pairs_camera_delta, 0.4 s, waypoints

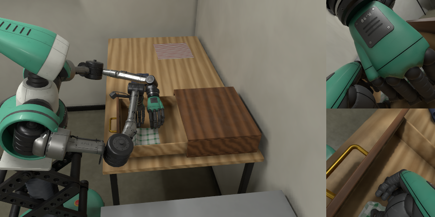R -139 86 1426, 3 98 19, -13 -19 97, 25, tips 15 27 125, 21 67 126, 4 67 125, -12 67 121, -28 69 109. L -51 81 1435, 4 98 20, -13 -20 97, 25, tips 15 -27 124, 21 -67 125, 4 -67 125, -13 -67 122, -28 -69 109. Base. Camera 967, 2 -81 -59

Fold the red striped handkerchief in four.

R: position x=+0 y=-54 z=-19 rotation rx=+11.0 ry=-0.5 rz=+1.2 grip=+11 thumb thumb_x=+0 thumb_y=-4 thumb_z=+0 index index_x=+0 index_y=+5 index_z=+0 middle middle_x=+0 middle_y=+5 middle_z=+0 ring ring_x=+0 ring_y=+4 ring_z=+0 little little_x=+0 little_y=+5 little_z=+0 | L: position x=-1 y=-60 z=-11 rotation rx=+11.1 ry=-0.3 rz=+1.5 grip=+11 thumb thumb_x=+0 thumb_y=+6 thumb_z=+0 index index_x=+0 index_y=-6 index_z=+0 middle middle_x=+0 middle_y=-6 middle_z=+0 ring ring_x=+0 ring_y=-6 ring_z=+0 little little_x=+0 little_y=-6 little_z=+0 | base forward=+0 left=+0 turn_left=+0.0
